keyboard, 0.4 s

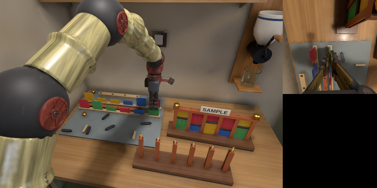R 56 586 725, 1 100 0, -18 1 -98, 4. Base. Camera 1490, -1 57 82, 100 2 0

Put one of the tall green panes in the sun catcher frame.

> a4 r69 s28 x3
